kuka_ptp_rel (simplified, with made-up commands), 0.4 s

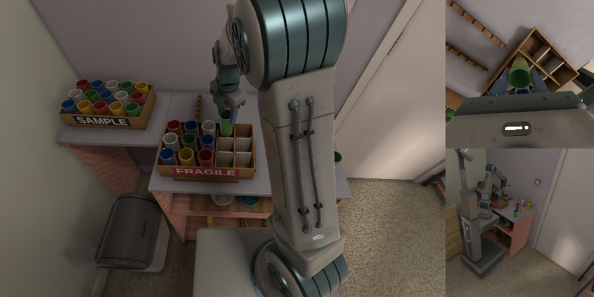R joints -30 24 -17 107 9 50 56, 518 136 147, 1 0 -100, -74 -68 -1, 48. Torso joints 483. Base. Head 0 54. Camera -4 150 685, 58 0 -81, 0 -100 0

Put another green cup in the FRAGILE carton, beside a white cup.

PTP_REL {A1 1.01, A2 4.11, A3 1.22, A4 2.15, A5 1.78, A6 -6.14, A7 -1.42}
GRIP(42.2)
